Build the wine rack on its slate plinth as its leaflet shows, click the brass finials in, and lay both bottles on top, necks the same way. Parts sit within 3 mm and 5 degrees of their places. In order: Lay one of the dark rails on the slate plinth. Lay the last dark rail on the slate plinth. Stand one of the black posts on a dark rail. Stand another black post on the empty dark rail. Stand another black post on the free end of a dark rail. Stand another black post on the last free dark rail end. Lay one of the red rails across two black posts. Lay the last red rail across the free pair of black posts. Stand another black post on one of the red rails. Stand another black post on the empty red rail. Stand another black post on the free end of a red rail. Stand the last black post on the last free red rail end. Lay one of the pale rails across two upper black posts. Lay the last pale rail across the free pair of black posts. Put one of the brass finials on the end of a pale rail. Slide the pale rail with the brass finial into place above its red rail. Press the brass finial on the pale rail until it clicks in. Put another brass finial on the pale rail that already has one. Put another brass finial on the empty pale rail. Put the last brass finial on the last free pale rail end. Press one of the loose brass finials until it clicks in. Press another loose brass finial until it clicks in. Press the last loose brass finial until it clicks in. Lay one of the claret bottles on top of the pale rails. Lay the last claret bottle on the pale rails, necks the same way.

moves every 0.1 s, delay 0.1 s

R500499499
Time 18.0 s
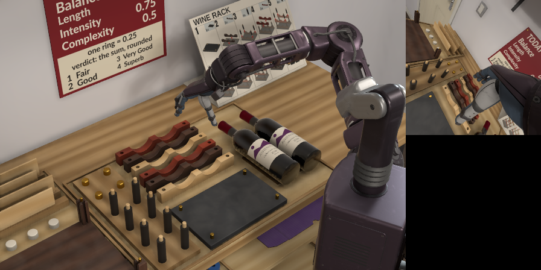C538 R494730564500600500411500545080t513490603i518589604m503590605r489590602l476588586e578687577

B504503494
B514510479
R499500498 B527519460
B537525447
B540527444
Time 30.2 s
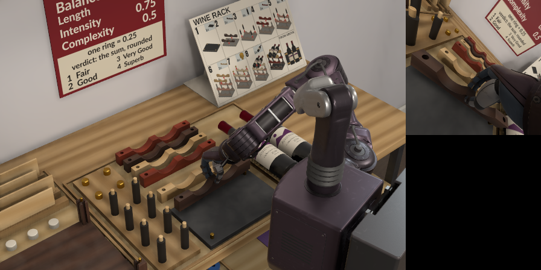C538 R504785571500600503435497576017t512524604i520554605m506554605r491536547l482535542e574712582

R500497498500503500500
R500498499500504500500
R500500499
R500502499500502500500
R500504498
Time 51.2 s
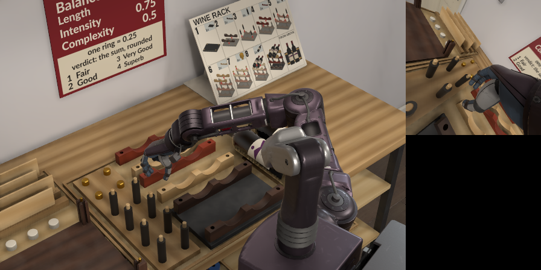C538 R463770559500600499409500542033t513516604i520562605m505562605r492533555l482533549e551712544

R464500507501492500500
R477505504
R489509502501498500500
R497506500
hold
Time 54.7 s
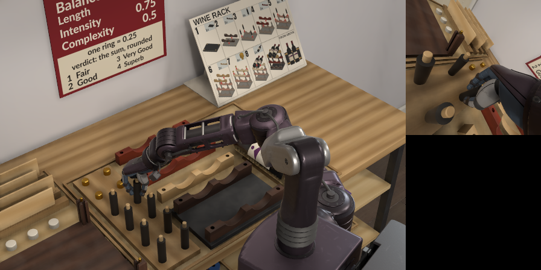C538 R453788561500600500406500535015t513524604i520550605m505553606r492534555l482533549e538722542

Rt500508498i499495499m500494498r500500498l501500498
Rm499493497r500500498l501501498
Rt500509497i500496498r500500498
Rr500500498l500500498
R500498498t499510497r500500498l500500498
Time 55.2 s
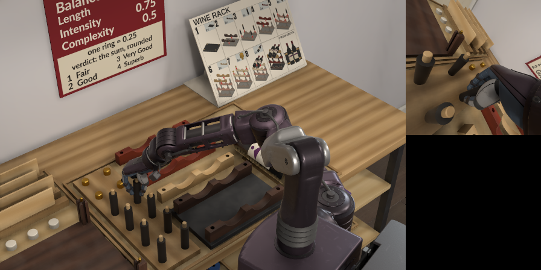C538 R453788561500600500406500535013t513524604i520548605m505552605r492534551l482534546e538722542

R500492498r500500498
R501484499t499510497r500501498l500500498
R504476500t500511497r500501498l500501498
R511472502500502500500m500493497
R524474508500505500500r500501499
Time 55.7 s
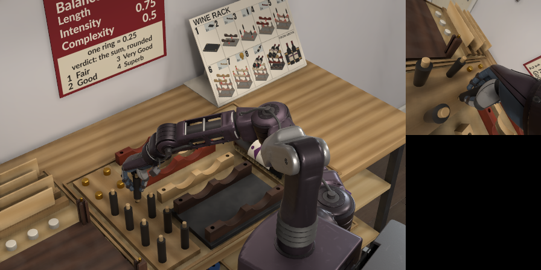C538 R454782561500600500406500535013t513525604i520548604m504552605r492534548l482534543e540718543

R538480513500507500500e537485505
R549486517500509500500t500512497
R554489518500511500500i499496499m500492497r500501499
R556491519500512500500t500513496
R555492519500511499500m500491496
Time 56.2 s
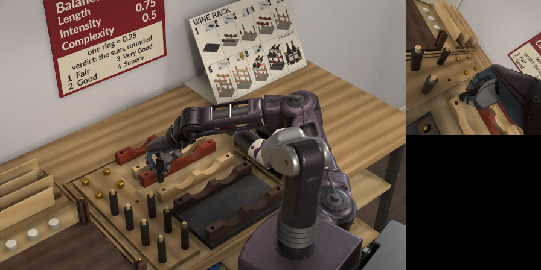C538 R474774569499600500412499548013t513525604i520548604m505552605r492535547l482535543e561714545

R556493520500511499500
R555492520500511499500
R555492520500511500500
R555491519500511500500
R555492519500512500500
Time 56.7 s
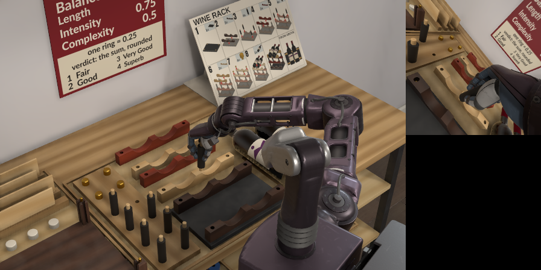C538 R501770580499600500423500563012t513525604i520548605m505552605r492536547l482535543e584716540

R553492518500511499500
R548494517500510499500
R540496514500508499500
R527505510500506500500
R515514505
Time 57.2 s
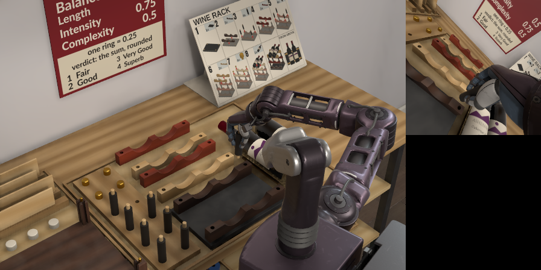C538 R524768588500600500434500575012t513525604i520548605m505552605r492536547l482535543e597719534

R506518502t499512497
R502516500500501499500
R500509499
R499503499
hold
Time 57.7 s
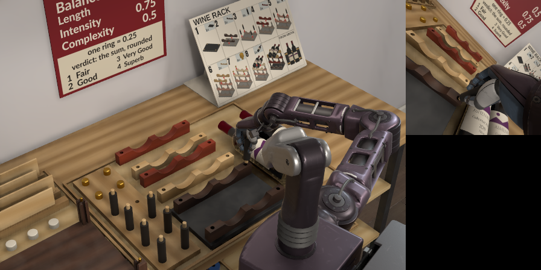C538 R527774589500600499436501577013t512525604i520548604m505552605r492536547l482535543e597720534

hold
hold
hold
R498500499
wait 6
R499500499t499513496i499498499m500490495
R498502499500500499500
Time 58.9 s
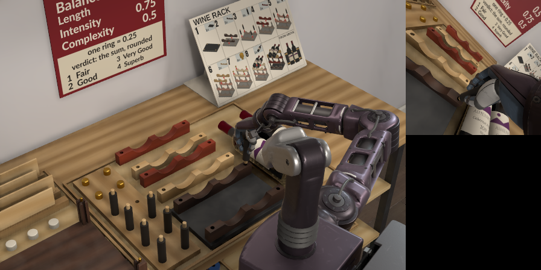C538 R527774589500600500436501577013t512525604i520548604m505552605r492536547l482535543e597720534

R497503499500500498500
R498503499
R499502499
R500502499
R500502499
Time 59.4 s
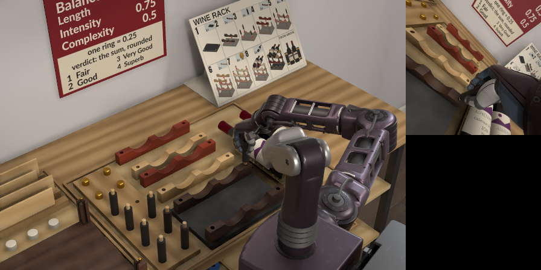C538 R526776589502600499436502577013t512525604i519548604m505552605r492536547l482535543e596720535

R499503498
R499504499
R500499499
hold
R500499500
